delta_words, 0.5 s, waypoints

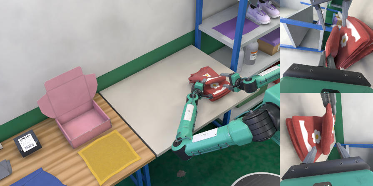R 414 1347 1492, -55 39 74, -22 -92 33, 70. L 289 1330 1475, 49 7 87, -3 100 -6, 7. Base. Camera 2243, -6 69 73, 100 9 0

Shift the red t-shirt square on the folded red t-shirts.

R left 3 up 1 near 1 tipaway 2 cw 1 L right 1 up 5 near 1 tipaway 3 tipright 2 close 1 B500500500
